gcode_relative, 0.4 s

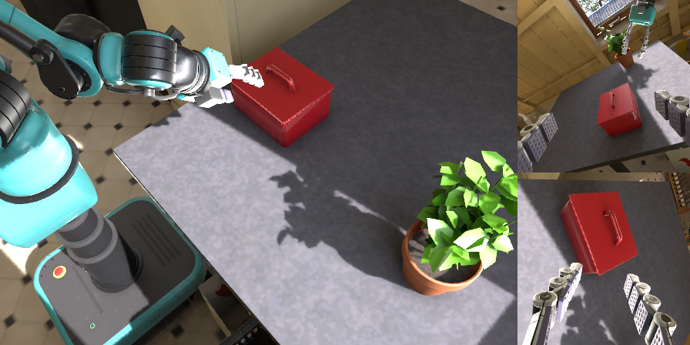R 407 -374 247, 65 17 -74, 69 -53 49, 58. L 455 46 354, 19 -96 -21, -94 -11 -33, 116. Camera 85 -846 783, 34 46 -82, 75 -66 -6

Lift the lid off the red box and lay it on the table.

T1 G91 G1 X41.7 Y34.6 Z-9.9 A-13.1 B2.7 C6.9 S46.3
